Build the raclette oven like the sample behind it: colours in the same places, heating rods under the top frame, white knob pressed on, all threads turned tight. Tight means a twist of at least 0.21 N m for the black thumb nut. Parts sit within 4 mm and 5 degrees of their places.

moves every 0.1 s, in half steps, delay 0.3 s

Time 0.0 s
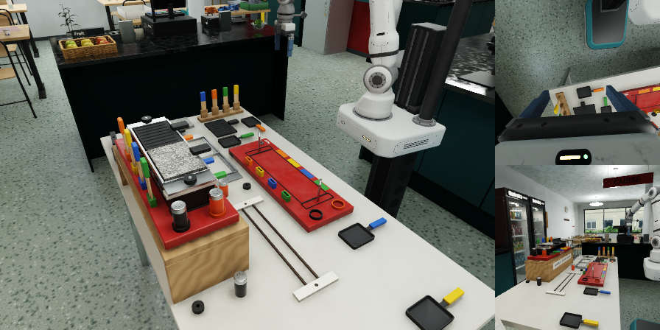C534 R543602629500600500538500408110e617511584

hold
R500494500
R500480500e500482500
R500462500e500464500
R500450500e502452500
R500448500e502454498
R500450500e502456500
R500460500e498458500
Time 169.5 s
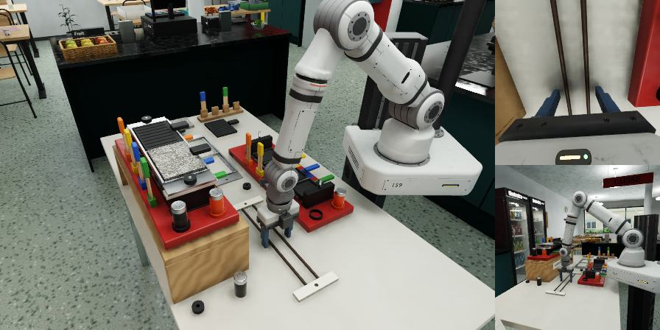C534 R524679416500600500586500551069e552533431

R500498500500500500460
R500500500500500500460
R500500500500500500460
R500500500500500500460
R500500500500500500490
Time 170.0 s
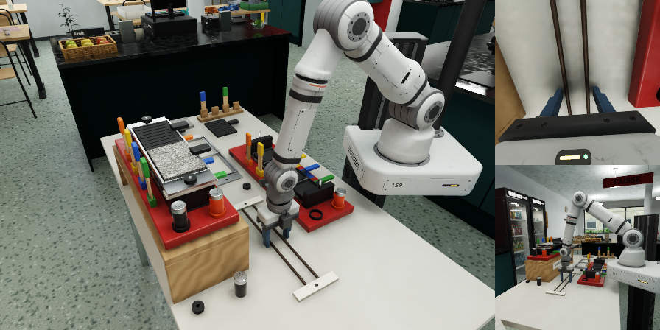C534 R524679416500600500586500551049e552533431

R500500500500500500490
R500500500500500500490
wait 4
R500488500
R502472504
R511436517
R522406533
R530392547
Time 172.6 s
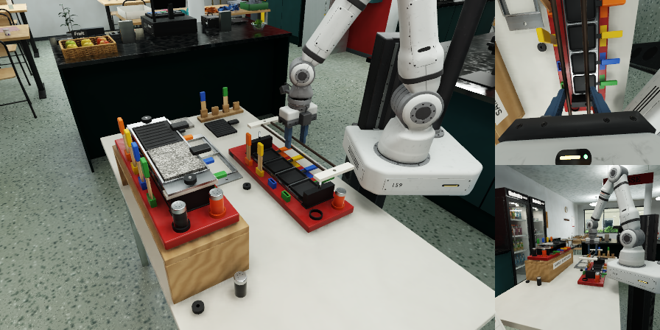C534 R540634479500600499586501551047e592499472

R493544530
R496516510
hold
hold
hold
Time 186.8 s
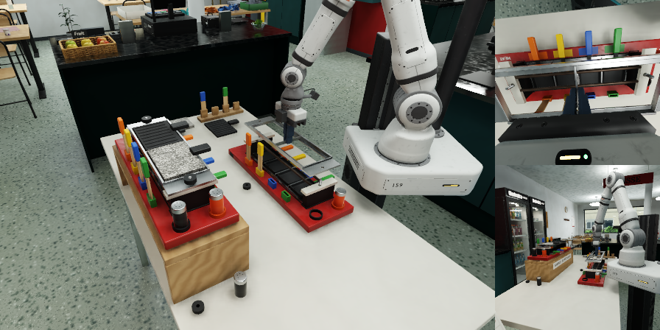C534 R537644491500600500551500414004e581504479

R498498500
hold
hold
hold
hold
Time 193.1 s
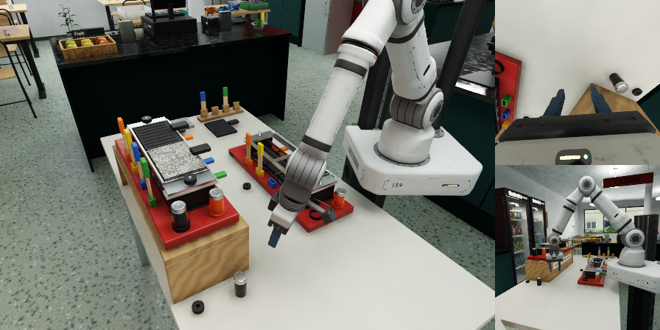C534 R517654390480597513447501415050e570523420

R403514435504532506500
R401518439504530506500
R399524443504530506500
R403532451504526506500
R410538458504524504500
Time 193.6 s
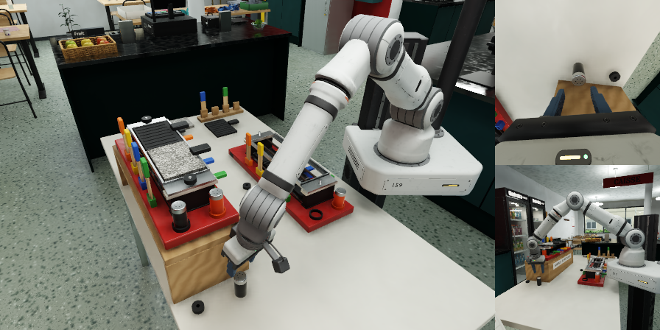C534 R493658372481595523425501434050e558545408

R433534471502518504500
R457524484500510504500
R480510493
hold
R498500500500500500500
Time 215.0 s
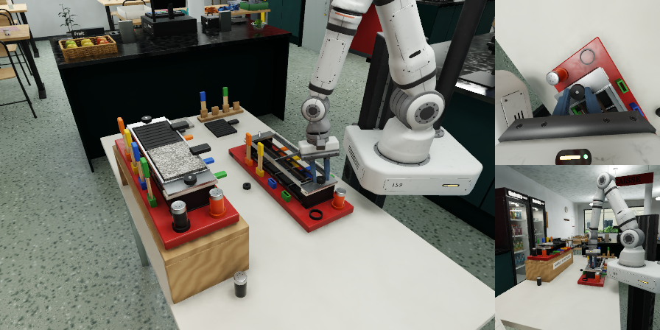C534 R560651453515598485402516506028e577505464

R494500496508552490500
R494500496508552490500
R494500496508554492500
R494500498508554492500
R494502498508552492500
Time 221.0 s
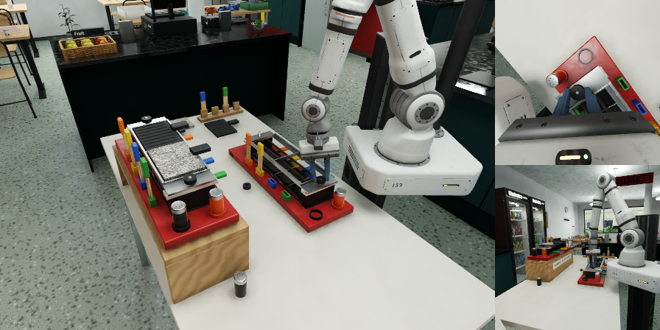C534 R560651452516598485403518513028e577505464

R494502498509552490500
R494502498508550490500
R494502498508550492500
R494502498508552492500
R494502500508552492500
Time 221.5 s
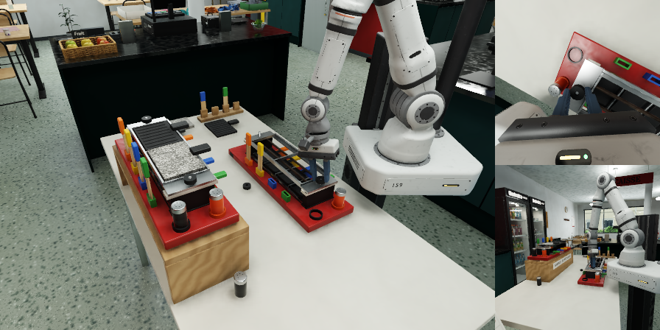C534 R560651452516598485419522554028e577505464

R494502500508552492500
R494502500508552490500
R494502500508550492500
R494502500508550492500
R494502500508552492500
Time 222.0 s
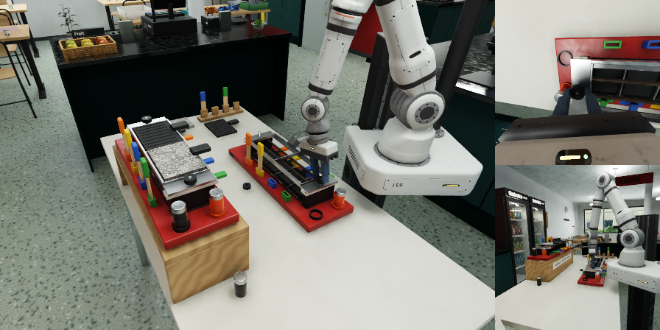C534 R560651452517597485451521585028e577505464

R494502500510552492500
R494502500510550494500
R494502500510550494500
R494502500508548494500
R494502500506530496500
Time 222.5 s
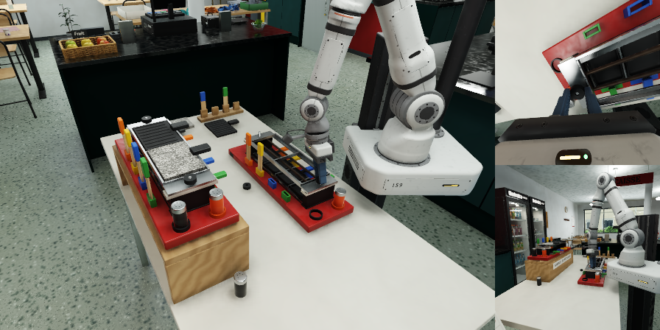C534 R560651452518597485492517598028e576505464

hold
R496502500502504502500
hold
hold
R500500500500500500500
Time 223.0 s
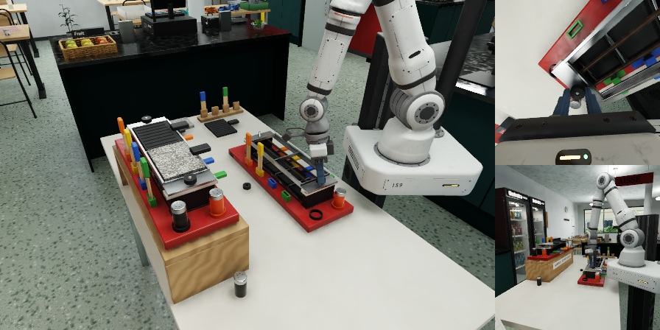C534 R560651452518597485513513598027e576505464

hold
hold
hold
R500500500500500500511
hold
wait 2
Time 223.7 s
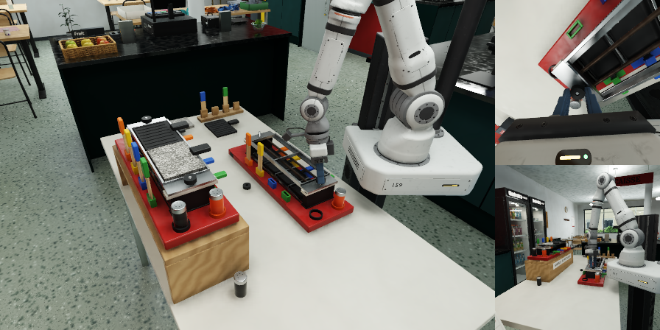C534 R560651452517597485513513598027e577505464

R498500500500496500500
R496500500494464506500
R496502500487426513500
R498502500483402517500
R500500500481394517500
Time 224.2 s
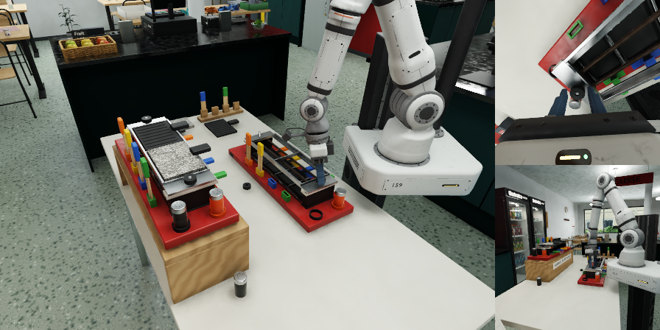C534 R559651452517597485504515599038e576505464

R500500500481392517500
R500500500481394517500
R500500498481394519500
R500500498481394519500
R500500500483394517500
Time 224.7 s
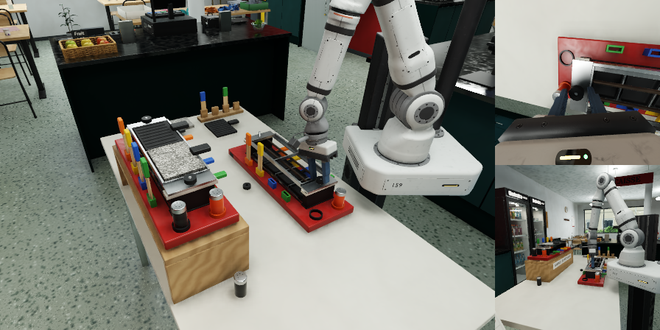C534 R559651453517597485423523560038e576505464

R500500500483394517500
R500500500483392517500
R500500500483398517462
R500500500489434511500
R500500500496478502500
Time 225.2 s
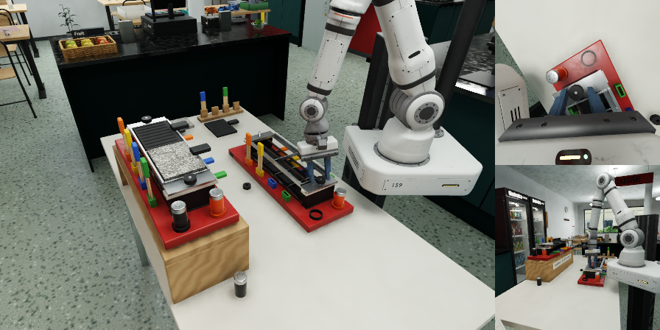C534 R559651452517597485405511469038e576505464

R500500500502516496500
R496500498506538494500
R496500498510548492500
R496500498510550492500
R496500498508540492500
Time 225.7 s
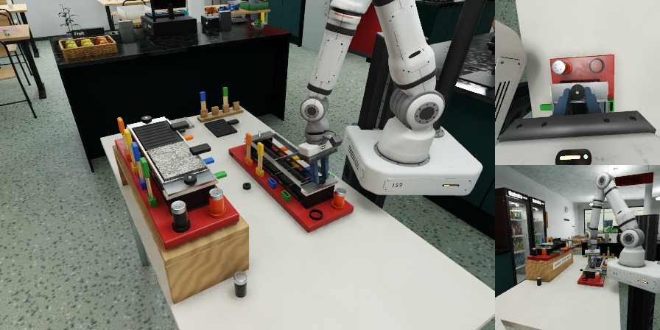C534 R560651453517597484412507453027e576505464

R496500498506528494500
R496500498504520494500
R496500498504518494500
R496500498504518494500
R496500498504520494500
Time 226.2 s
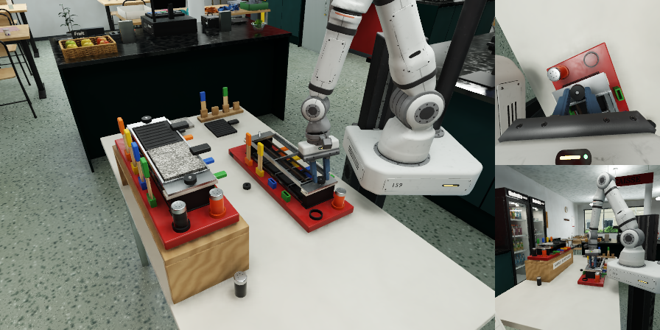C534 R560651453516598485403513481027e577505464

R496500498504530494500
R496500498506542492500
R496502498508550490500
R496502498509552488500
R494502498509552488500
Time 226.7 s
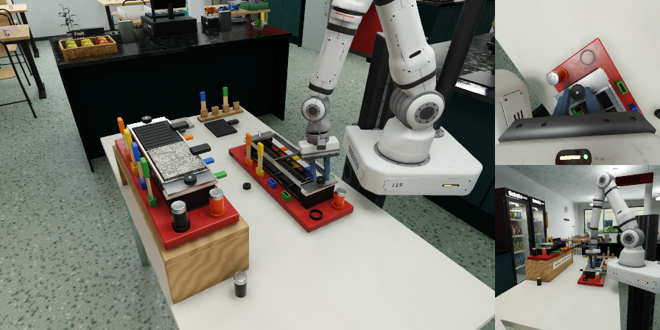C534 R560651453515598484401516504027e577505464

R494502498508550490500
R494502498508550490500
R494502498508552490500
R494502498508552490500
R494502498508550492500
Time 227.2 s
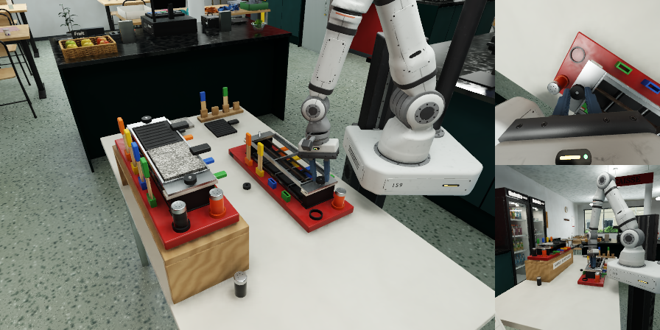C534 R560651453516598485414521546028e577505464

R494502498508550492500
R494502498508550492500
R494502498508552492500
R494502498508552492500
R494502500508552492500
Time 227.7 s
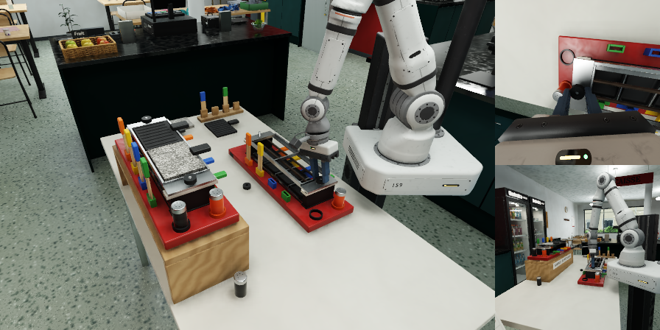C534 R560651452517597485442522579028e577505464

R494502500510550492500
R494502500510550492500
R494502500510550494500
R494502500510552494500
R494502500510550494500
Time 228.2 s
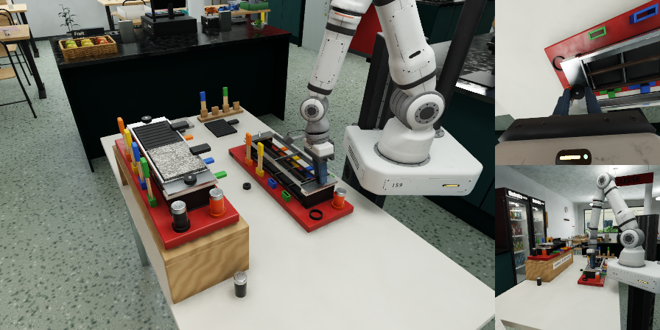C534 R560651452518597485482518597028e576505464

R494502500506534496500
hold
hold
R498500500500500500500
hold
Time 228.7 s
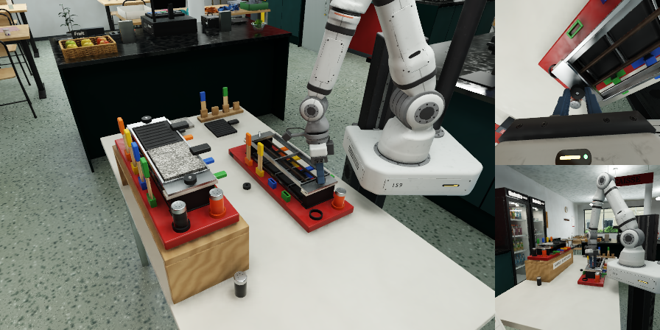C534 R560651452518597484514513598027e576505464

hold
hold
R500500500500500500500
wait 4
R500500500500500500511
hold
hold
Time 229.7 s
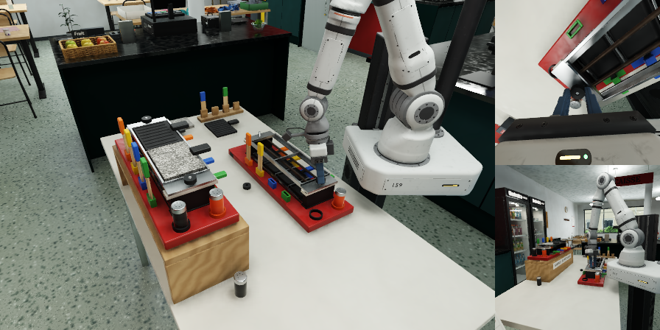C534 R560651452518597484514513598027e576505464

hold
R498500500496480504500
R496502500491442512500
R496502500485410517500
R498500500483396517500
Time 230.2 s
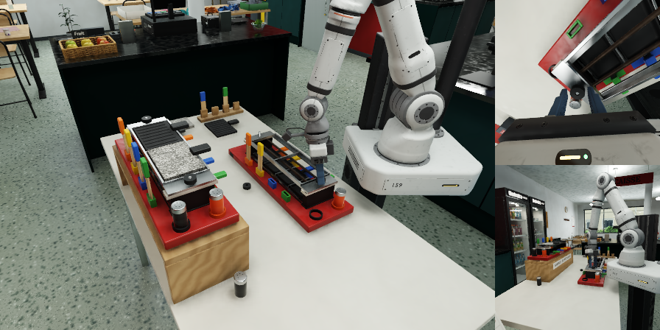C534 R560651452518597484513513598038e576505464

R500500500483392517500
R500500500481392517500
R500500500481394517500
R498502498481394517500
R500500498483394517500
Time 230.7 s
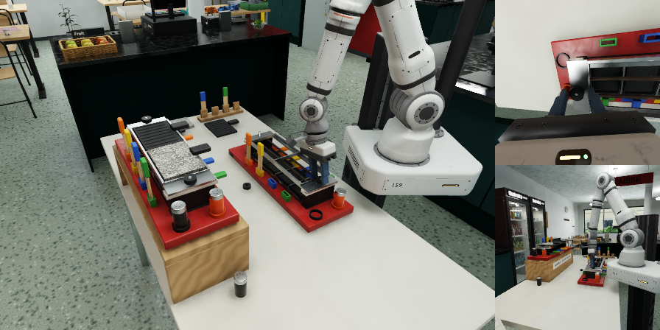C534 R559651452517597485435522573038e576505464

R500500498483394517500
R500500498481392517500
R500500500481392517500
R500500502485418513462
hold
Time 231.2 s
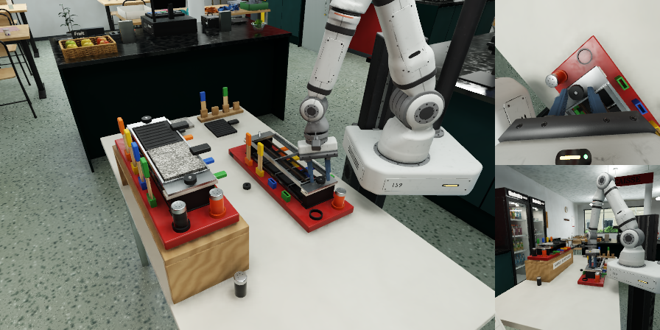C534 R559651452517597485402515487038e576505464

R500500500502504500500
R500500500506530496500
R496500498508544494500
R496500498508550492500
R496500498508544492500
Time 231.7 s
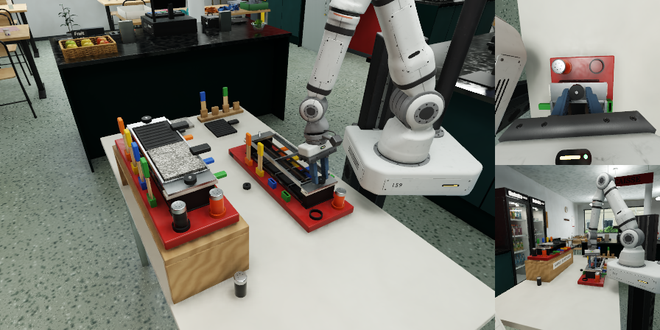C534 R560651453517597485415507448027e576505464

R496500498506532494500
R496500498506522494500
R496500498504520494500
R496500498504518494500
R496500498504518494500
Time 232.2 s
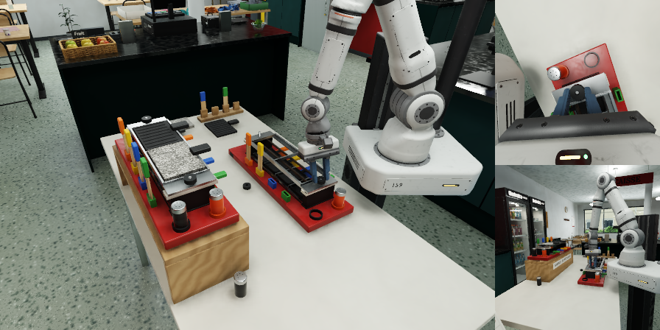C534 R560651453515598484403512479027e577505464

R496500498504524494500
R496500498506538492500
R496500498508548490500
R496500498509550488500
R494500498508550490500
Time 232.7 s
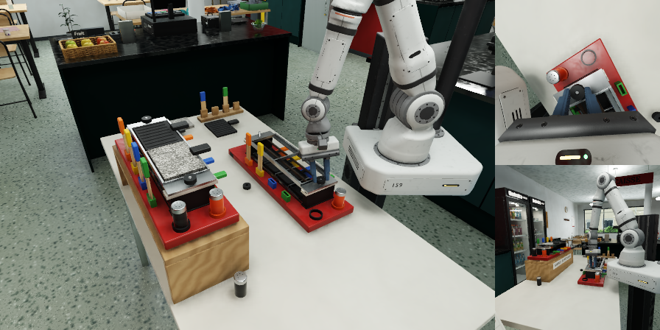C534 R560651453515598485401515497027e577505464

R494500498508550490500
R494500498508552490500
R494500498508552490500
R494500498508550492500
R494500498508550492500
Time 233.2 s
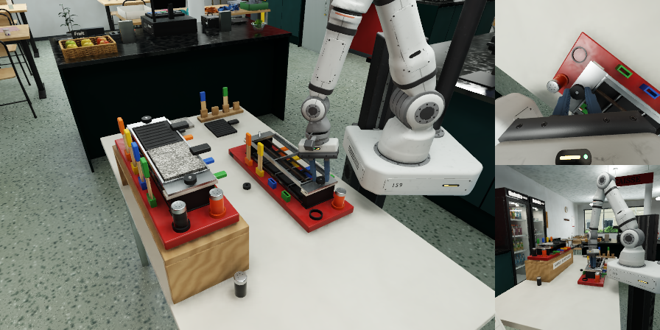C534 R560651453516598485410521539028e577505464

R494500498508550492500
R494502498508552492500
R494502498508552492500
R494502498508550492500
R494502498508550492500
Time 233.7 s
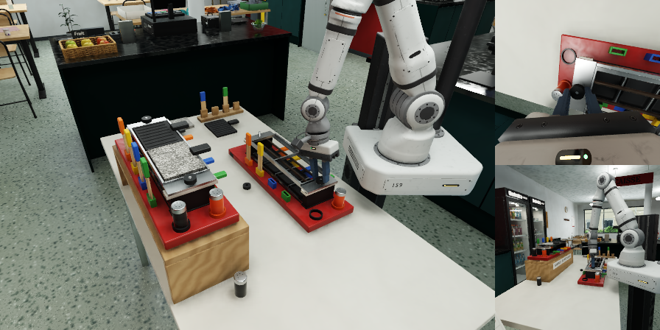C534 R560651453517597485437522574028e577505464

R494502498508550492500
R494502498510552492500
R494502500510550494500
R494502500510550494500
R494502500508552494500
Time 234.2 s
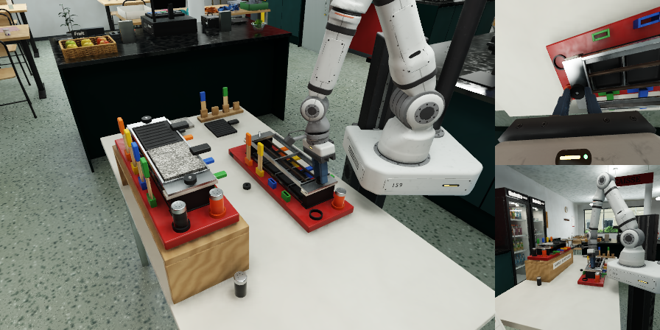C534 R560651452517597485476519595028e576505464

R494502500508542496500
hold
hold
hold
R498500500500500500500
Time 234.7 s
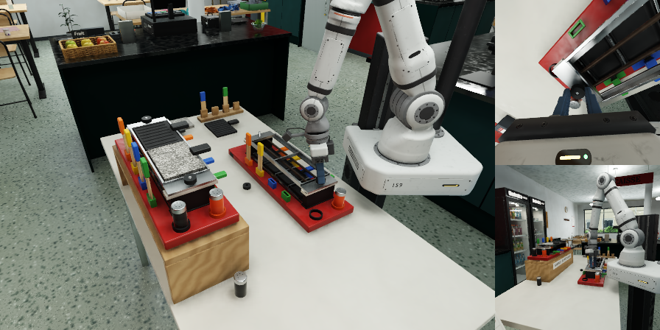C534 R560651452517597484514513598027e577505464

hold
hold
hold
R500500500
hold
hold
hold
R500500500500500500511
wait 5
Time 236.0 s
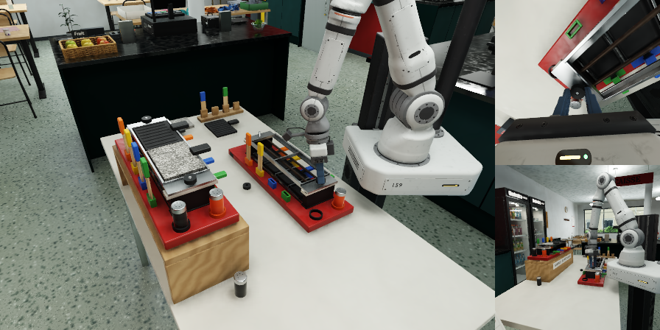C534 R560651452517597484515513598027e577505464

hold
hold
R498500500498492502500
R496500500492456508500
R496502500487418515500
R498502500483398517500
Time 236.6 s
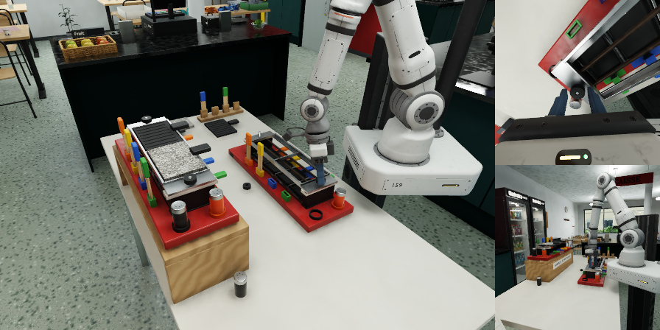C534 R560651452517597484514513598038e577505464

R498500500483394517500
R500500500483394517500
R500500498481394517500
R500500500481394517500
R498500498483392517500
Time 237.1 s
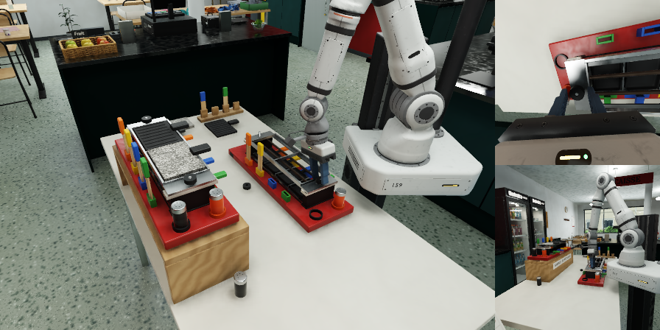C534 R559651453517597485442522578038e576505464

R500500500483392517500
R502500500481392517500
R500500500481394517500
R500500500483404515462
R500500500490442508500
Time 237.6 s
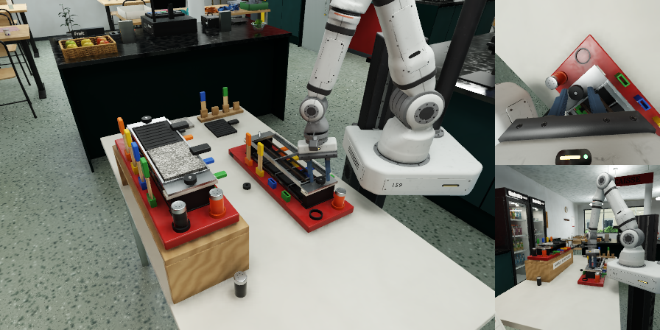C534 R559651452517597485401516494038e576505464

R500500500498486502500
R500500500504522496500
R496500498508542494500
R496500498510550492500
R496500498508548492500
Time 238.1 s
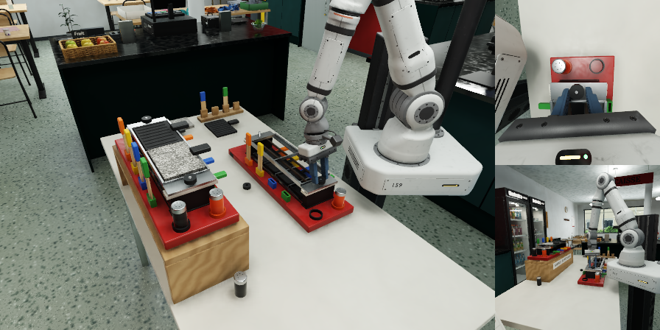C534 R559651453517597485416506446027e576505464

R496500498506536494500
R496500498506526494500
R496500498506520494500
R496500498504518496500
R496500498502518496500
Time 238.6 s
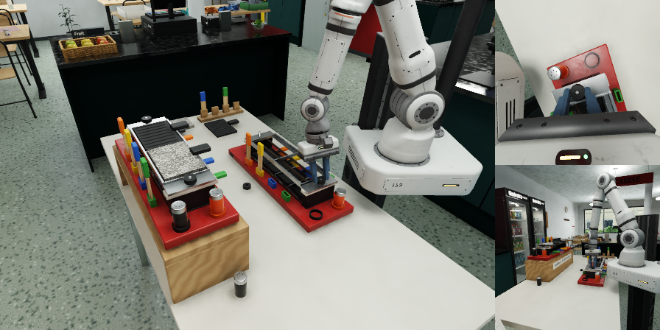C534 R560651453516597484403512478027e577505464

R496500498504522494500
R496500498506532492500
R496502498508542492500
R496502498508550490500
R496502498508552490500
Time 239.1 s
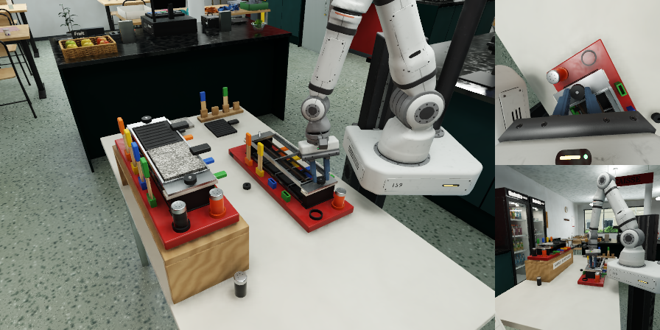C534 R560651453516598485401515495027e577505464

R496502498508552490500
R494502498508550490500
R494502498508550490500
R494502498508550490500
R494502498508552492500
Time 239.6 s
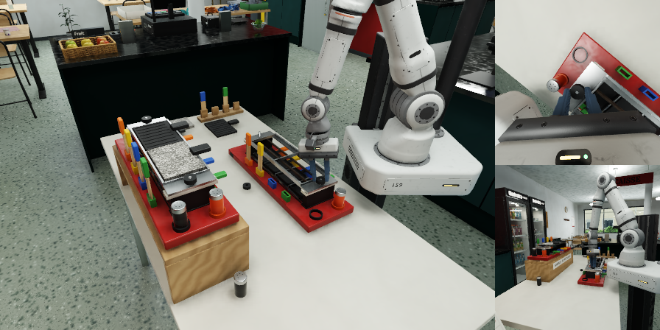C534 R560651453516598485409520536027e577505464

R494502498510552492500
R494502498510552492500
R494502498508550492500
R494502498508550492500
R494502498508550492500
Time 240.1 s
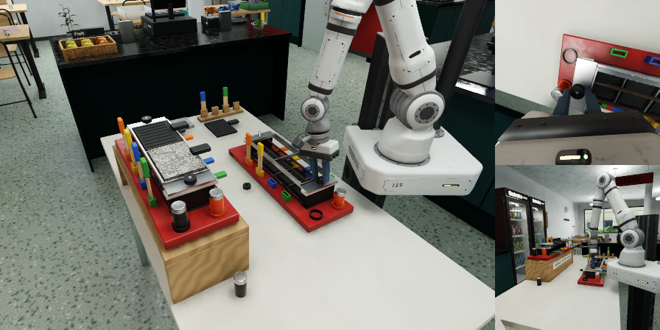C534 R560651453517597485435522572028e577505464

R494502498510552492500
R494502498508552494500
R494502498508550494500
R494502498510550494500
R494502500510552494500
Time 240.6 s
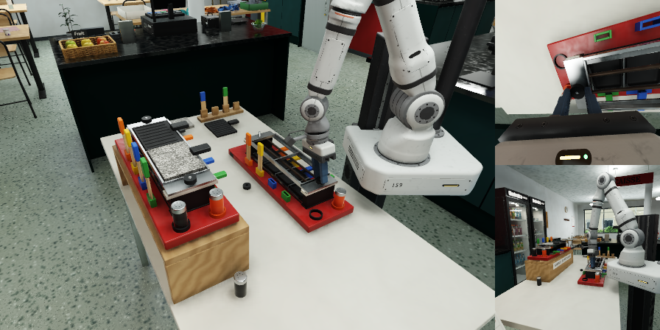C534 R560651452518597485473520594027e577505464

R494502500510548494500
R494502500506530496500
R494502500504512500500
hold
hold
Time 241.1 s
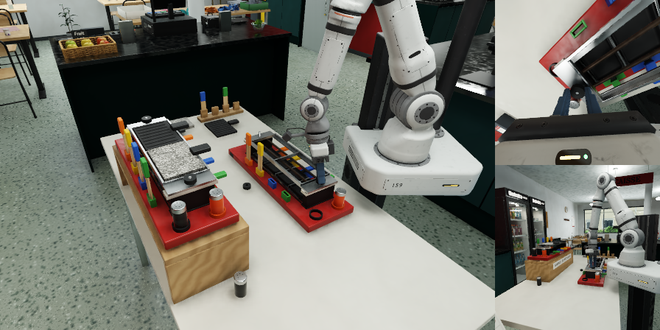C534 R560651452518597484513513598027e576505464

R498500500500500500500
hold
hold
hold
R500500500
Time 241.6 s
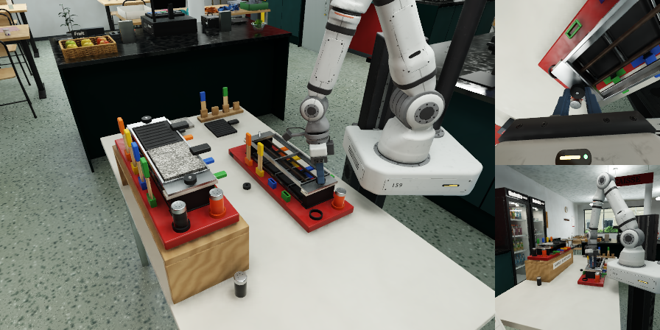C534 R560651452518597485515513598027e577505464

hold
hold
hold
R500500500500500500511
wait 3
R500500500500498500500
R496500500496472506500
R496502500489432513500
R496502500483404517500
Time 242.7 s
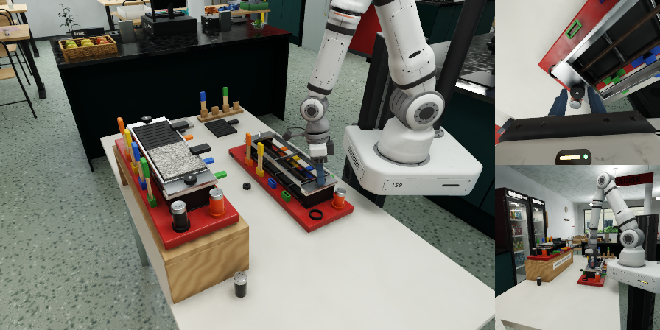C534 R560651452518597485515513598038e577505464

R498502500481394517500
R500500500481392517500
R502500500483392517500
R500500498483392517500
R498500498481392517500
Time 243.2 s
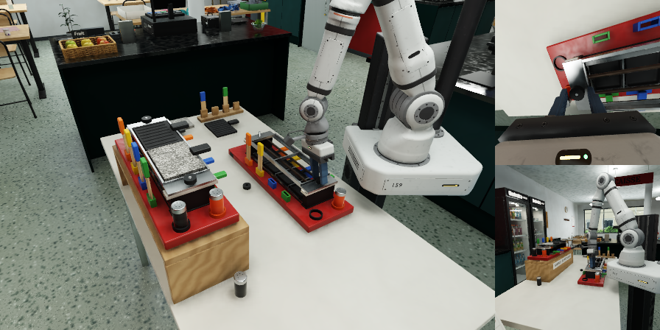C534 R559651452517597485448522583038e576505464

R500500498481394517500
R500502500481394517500
R500500500481392517500
R500500500481394517462
R500500500487424513500
